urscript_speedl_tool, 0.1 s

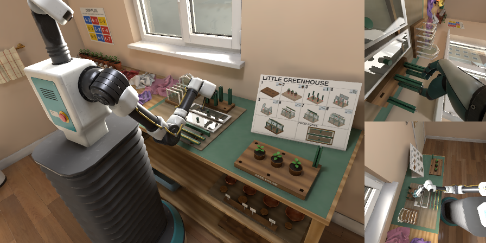R 87 652 1188, 58 53 62, -73 0 68, 29, tips 15 25 124, 24 68 125, 6 69 125, -10 41 66, -21 39 59. Base. Camera 1555, -7 58 81, 99 13 0

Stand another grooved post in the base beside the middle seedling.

speedl(in_tool([0.006, -0.002, 0.086, 0.00, 0.00, 0.00]), a=5)
rq_move(178)
set_thumb([0.000, 0.000, 0.000])
set_index([0.000, 0.000, 0.000])
set_middle([0.000, 0.000, 0.000])
set_ring([0.000, 0.000, 0.000])
set_little([0.000, 0.000, 0.000])
set_base([0.000, 0.000, 0.00])
